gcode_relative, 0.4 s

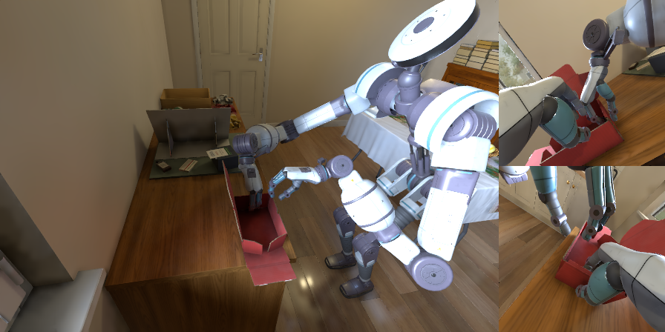R 713 16 32, 0 -2 -100, 6 100 -2, 7, tips 22 52 152, 30 79 153, 6 80 153. L 633 74 116, 55 -1 -84, -84 7 -55, 28, tips 21 -34 153, 30 -82 155, 6 -82 154. Base. Camera 926 737 726, -21 -80 -56, -97 23 4

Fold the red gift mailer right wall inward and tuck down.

T1 G91 G1 X0.0 Y0.0 Z0.0 A0.0 B0.0 C0.0 S0.0
T1 M100 (index) 0.4 -0.7 -1.5
T2 G91 G1 X5.4 Y-33.5 Z-19.8 A-0.3 B-0.2 C0.7 S27.8
